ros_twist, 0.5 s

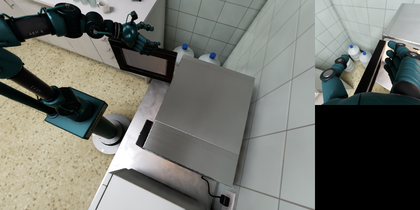R 420 -376 1229, 50 -75 -43, -85 -51 -11, 90, tips 0 -55 144, 35 52 147, 12 53 147, -12 53 147, -35 53 147. Camera -60 -609 1752, 32 14 -94, 39 -92 0

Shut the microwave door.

twist: {linear: {x: 0.181, y: 0.122, z: -0.081}, angular: {x: 0.44, y: 0.40, z: -0.16}}
gripper: {position: 0.090}
thumb: {thumb_x: 0.000, thumb_y: 0.000, thumb_z: 0.000}
index: {index_x: 0.000, index_y: 0.000, index_z: 0.000}
middle: {middle_x: 0.000, middle_y: 0.000, middle_z: 0.000}
ring: {ring_x: 0.000, ring_y: 0.000, ring_z: 0.000}
little: {little_x: 0.000, little_y: 0.000, little_z: 0.000}
